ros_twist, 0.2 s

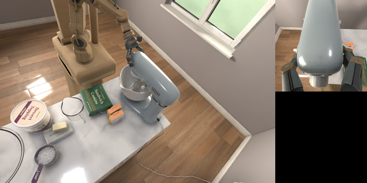R 367 184 1185, 75 4 -66, 8 -100 3, 86, tips 0 -52 122, 10 49 122, -10 48 124. Camera 753 -235 1707, -36 46 -81, 59 78 19

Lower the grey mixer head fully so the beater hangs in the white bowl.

twist: {linear: {x: 0.000, y: -0.001, z: -0.018}, angular: {x: 0.00, y: 0.04, z: 0.01}}
gripper: {position: 0.071}
thumb: {thumb_x: 0.000, thumb_y: 0.000, thumb_z: 0.000}
index: {index_x: 0.000, index_y: 0.000, index_z: 0.000}
middle: {middle_x: 0.000, middle_y: 0.000, middle_z: 0.000}
